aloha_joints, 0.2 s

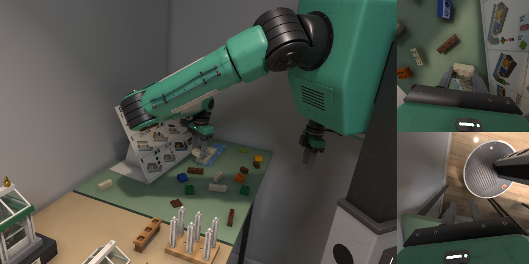R joints 2 29 -54 132 19 -108 -7, 265 -118 82, 0 -1 -100, -94 34 0, 34. L joints 40 46 -68 103 55 -82 -21, 500 240 64, -1 -1 -100, 96 28 -1, 47. Torso joints 792. Base. Camera -521 694 608, 85 -37 -38, -37 -93 7
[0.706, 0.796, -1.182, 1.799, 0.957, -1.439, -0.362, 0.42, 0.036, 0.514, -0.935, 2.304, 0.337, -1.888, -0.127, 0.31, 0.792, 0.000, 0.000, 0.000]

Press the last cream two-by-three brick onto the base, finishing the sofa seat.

[0.759, 0.625, -1.172, 1.655, 0.929, -1.493, -0.140, 0.33, 0.035, 0.515, -0.935, 2.306, 0.338, -1.889, -0.127, 0.31, 0.791, 0.000, 0.000, 0.000]
